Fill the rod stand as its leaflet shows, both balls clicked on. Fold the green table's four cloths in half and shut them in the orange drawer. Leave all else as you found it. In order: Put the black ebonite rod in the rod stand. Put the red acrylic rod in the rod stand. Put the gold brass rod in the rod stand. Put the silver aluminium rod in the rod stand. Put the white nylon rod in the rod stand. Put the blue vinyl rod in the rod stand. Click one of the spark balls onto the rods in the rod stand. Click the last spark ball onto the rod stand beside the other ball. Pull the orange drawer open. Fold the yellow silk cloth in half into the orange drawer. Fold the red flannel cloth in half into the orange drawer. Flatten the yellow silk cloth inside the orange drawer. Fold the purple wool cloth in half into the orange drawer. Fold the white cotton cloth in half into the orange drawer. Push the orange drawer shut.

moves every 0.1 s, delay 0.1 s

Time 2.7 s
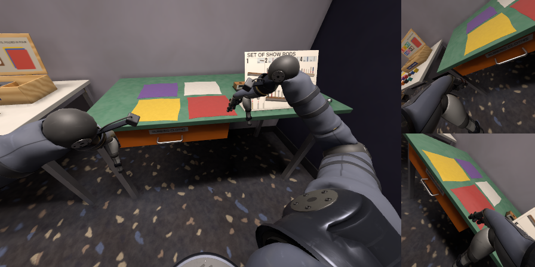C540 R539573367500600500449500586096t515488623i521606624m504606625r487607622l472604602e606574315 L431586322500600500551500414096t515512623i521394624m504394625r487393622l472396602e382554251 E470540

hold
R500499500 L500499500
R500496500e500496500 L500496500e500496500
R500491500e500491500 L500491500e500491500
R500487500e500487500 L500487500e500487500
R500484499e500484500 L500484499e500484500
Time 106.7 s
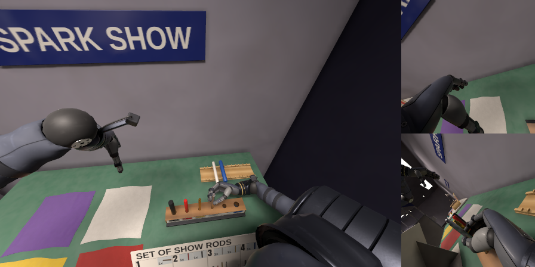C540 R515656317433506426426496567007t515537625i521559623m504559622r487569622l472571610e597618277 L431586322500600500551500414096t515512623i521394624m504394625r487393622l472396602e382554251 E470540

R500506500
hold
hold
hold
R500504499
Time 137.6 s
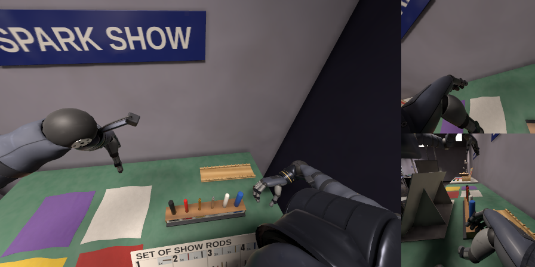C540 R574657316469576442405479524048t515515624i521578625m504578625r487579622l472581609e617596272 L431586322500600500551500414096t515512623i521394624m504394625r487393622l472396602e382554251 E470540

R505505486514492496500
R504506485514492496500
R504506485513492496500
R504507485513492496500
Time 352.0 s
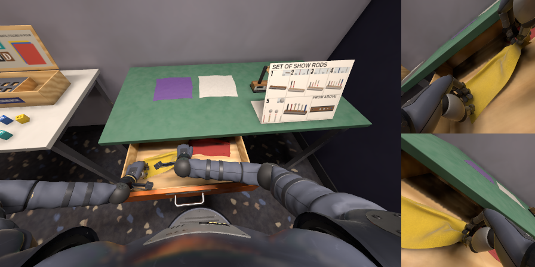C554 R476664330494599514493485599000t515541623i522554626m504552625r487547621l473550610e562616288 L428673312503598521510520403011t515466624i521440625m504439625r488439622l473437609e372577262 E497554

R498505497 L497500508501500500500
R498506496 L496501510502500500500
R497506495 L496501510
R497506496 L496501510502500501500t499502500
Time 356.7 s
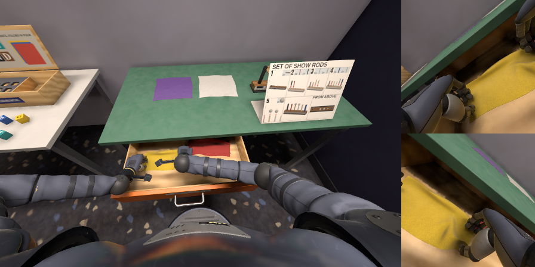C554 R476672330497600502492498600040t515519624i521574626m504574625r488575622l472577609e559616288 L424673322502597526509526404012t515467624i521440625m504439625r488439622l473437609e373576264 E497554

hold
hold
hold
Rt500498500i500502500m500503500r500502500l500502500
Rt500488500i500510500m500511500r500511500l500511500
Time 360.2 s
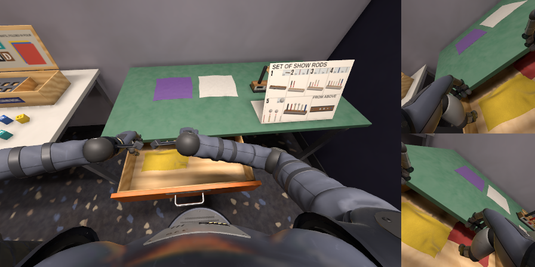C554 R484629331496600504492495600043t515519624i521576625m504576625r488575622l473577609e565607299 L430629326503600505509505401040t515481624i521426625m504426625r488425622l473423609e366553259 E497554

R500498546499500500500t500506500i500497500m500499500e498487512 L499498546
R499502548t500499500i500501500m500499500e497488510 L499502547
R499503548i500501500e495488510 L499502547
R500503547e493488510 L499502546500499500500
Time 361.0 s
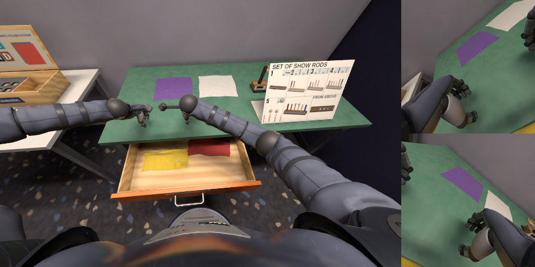C554 R483630370497600502491498600040t515519624i521575625m504574625r488575622l473577609e559595308 L429630365503600502509502400040t515481624i521426625m504426625r488425622l473423609e378551283 E497554

R500503541 L499502539
R499502533 L500502531
R500501523500500500500 L499501523
R500501512 L499500512
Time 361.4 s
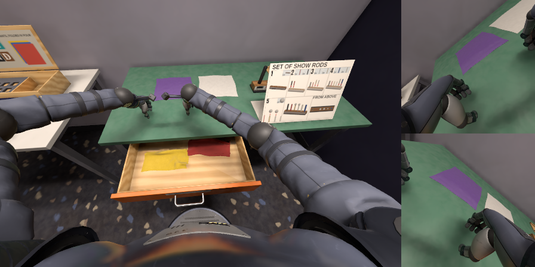C554 R482631386497600502491498600040t515519624i521575625m504574625r488575622l473577609e551589312 L429631380503600502508502400040t515481624i521426625m504426625r488425622l473423609e387552292 E497554

R500501504
L500500500
hold
hold
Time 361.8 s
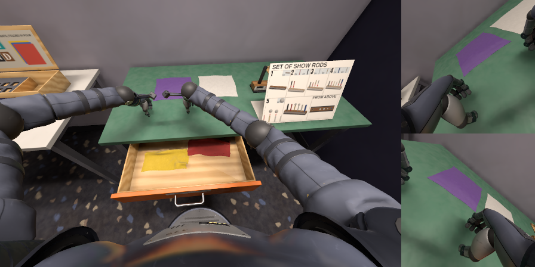C554 R482631388497600502491498600040t515519624i521575625m504574625r488575622l473577609e549588312 L429631383503600502509502400040t515481624i521426625m504426625r488425622l473423609e389552294 E497554

B501500500
B508500500
B521500500
B535500502
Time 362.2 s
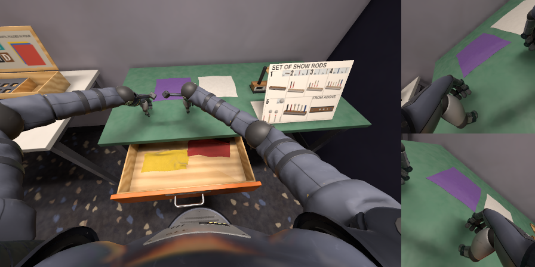C554 R482630389497600502491498600040t515519624i521575625m504574625r488575622l473577609e549588313 L429630383503600503509503400040t515481624i521426625m504426625r488425622l473423609e389553294 E497554

B547500504
L500503503 B554500504
B557501503
B555501503
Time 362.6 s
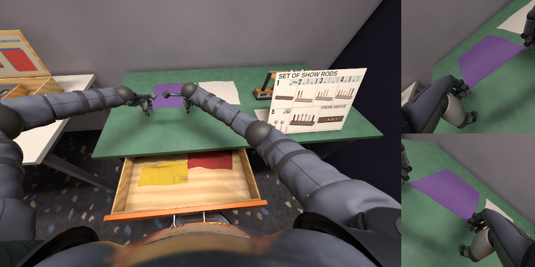C554 R483631388497600502491498600040t515519624i521575625m504574625r488575622l473577609e550588309 L429631383503600502509502400040t515481624i521426625m504426625r488425622l473423609e389552291 E497554

B550500501
L500499499 B539500499
B526500500
B511500501
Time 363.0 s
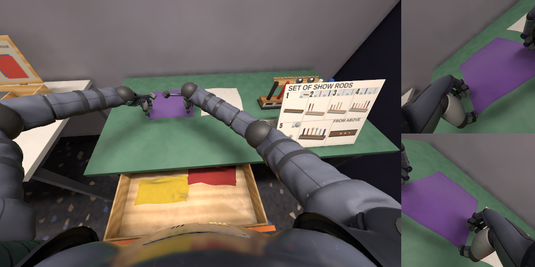C555 R482632388497600501491499600040t515519624i521575625m504574625r488575622l473577609e550588309 L429631382503600502509502400040t515481624i521426625m504426625r488425622l473423609e389552291 E497554

hold
hold
hold
hold
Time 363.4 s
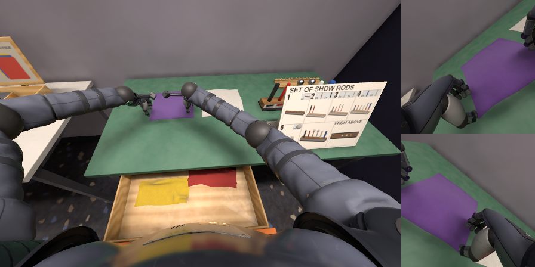C554 R482630389497600502491498600040t515519624i521575625m504574625r488575622l473577609e549588314 L429630383503600503509503400040t515481624i521426625m504426625r488425622l473423609e389552295 E497554

hold
hold
hold
R502503500 L501503500
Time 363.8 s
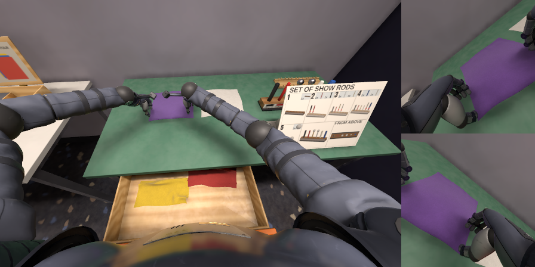C554 R482631388497600502491498600040t515519624i521575625m504574625r488575622l473577609e549588312 L429631383503600502509502400040t515481624i521426625m504426625r488425622l473423609e389552294 E497554

R503508502 L502508503
R504512504 L503512505
R504513504 L504513506
R503514502 L503514504
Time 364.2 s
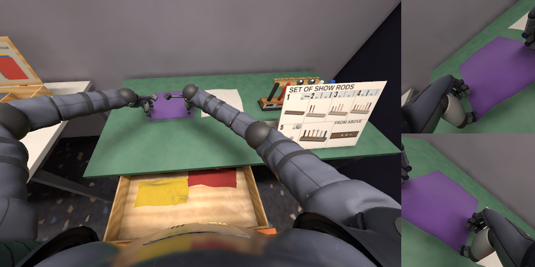C554 R484634389497600502491498600040t515519624i521575625m504574625r488575622l473577609e549589312 L430634384503600502509502400040t515481624i521426625m504426625r488425622l473423609e390554295 E497554

R502513501 L501513502
R501510500 L501511501
R500507500 L501508500
R500504500 L500504500
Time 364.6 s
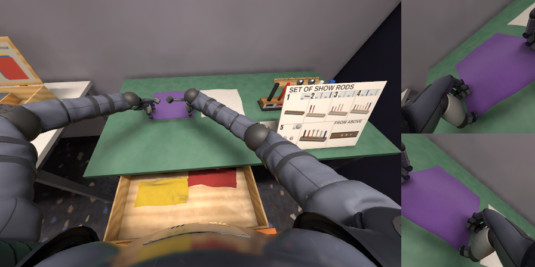C554 R485640390497600502491498600040t515519624i521575625m504574625r488575622l473577609e549590311 L431640385503600502509502400040t515481624i521426625m504426625r488425622l473423609e393558297 E497554

hold
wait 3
Rt500504500i500496500m500496500r500495500l500496500 Lt500495500i500504500m500504500r500505500l500503500
Rl500495500 Lt500494500i500505500r500506500l500504500
Rt500504500i500496500m500495500r500494500l500495500 Lm500505500r500506500l500504500
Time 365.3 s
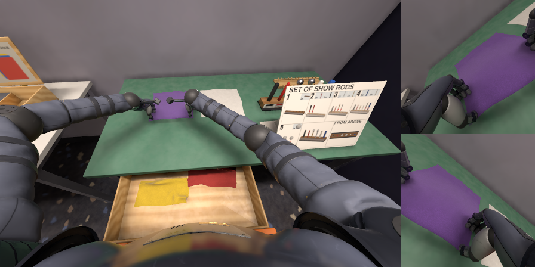C554 R484640390497600502491498600039t515520624i521574625m504573625r488574622l473576609e549591311 L430640385503600502509502400039t515481624i521427625m504426625r488426622l473424609e393558297 E497554

Rt500504500i500496500m500495500r500494500l500495500 Lt500495500i500505500m500504500r500506500l500504500
Rt500504500i500496500m500495500r500494500l500495500 Lt500495500i500505500m500505500r500506500l500504500
Rt500504500i500496500m500495500r500494500l500495500 Lt500494500i500505500m500505500r500506500l500505500
Rt500505500i500496500m500495500r500494500l500495500 Lt500494499i500505500m500505500r500506500l500505500
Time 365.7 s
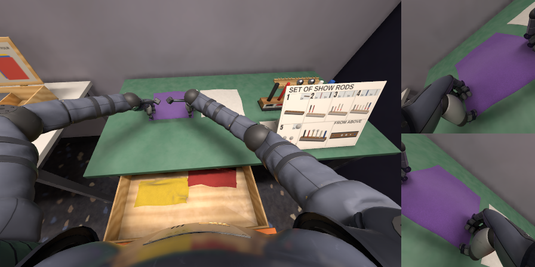C554 R484640390497600502491498600029t515523624i521568625m504567625r488566622l473569609e549591311 L430640385503600502509502400029t515477625i521433625m504433625r488434622l472429609e393558297 E497554

Rt500505500i500496500m500495500r500494500l500495500 Lt500493499i500505500m500505500r500506500l500505500
Rt500506500i500496500m500495500r500494500l500495500 Lt500493499i500505500m500505500r500506500l500506500
Rt500507499i500496500m500495500r500494500l500495500 Lt500495500i500505500m500505500r500506500l500506500
Rt500507499i500496500m500495500r500494500l500495500 Lt500495500i500505500m500505500r500506500l500506500
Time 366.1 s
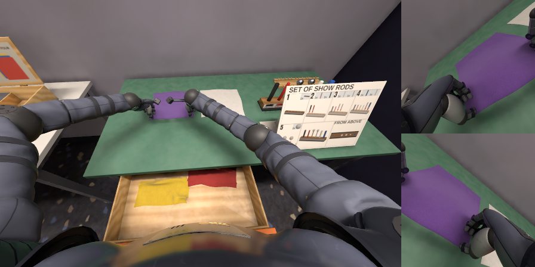C554 R484640390497600502491498600021t515526625i521563625m504560625r488558622l473563609e549591311 L430640385503600502509502400017t515472624i521440625m504439625r488442622l472436609e393558297 E497554

Rt500507499i500495500m500495500r500494499l500495500 Lt500495500i500505500m500505500r500506499l500506500
Rt500505500i500495500m500495500r500494499l500495500 L500501500t500494500i500505500m500505500r500506499l500506500
Rt500505500i500495500m500495500r500494500l500495500 Lt500493500i500506500m500505500r500505500l500506500
Rt500505500i500495500m500495500l500495500 Lt500492499i500506499m500505500l501506500
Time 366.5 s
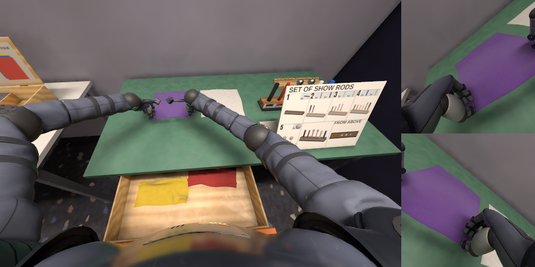C554 R484640390497600502491498600009t515532624i521557625m504554625r487551621l473557609e549591311 L430640385503600503509502400008t515468625i521446626m504445625r487450621l472444610e393558297 E497554

Rt500506500i500495500m500495500r500498500l500495500 Lt500491499i500506498m500505500l501505500
Rt500506500i500495500m500495500l500496500 Lt500492499m500505500
R500501500500501500500t500506500i500494499l500497500 Lt500492500
Rt500506500 Lt500491499
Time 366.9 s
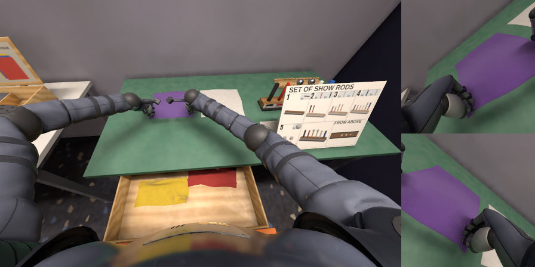C554 R484640390497600502491498600000t515538625i521552626m504550626r487547622l473550609e549591311 L430640385503600503509502400000t515463625i521452625m504450626r488453622l473450610e393558297 E497554

Rt500507500 Lt500491499
R500502499t500507499 Lt501491497i499502500m500503499
Rt500508497i499495498m501497498 Lt502482494i499508498m501505498
Rt501517494i499489496m501495497 Lt502474490i498513495m501507497
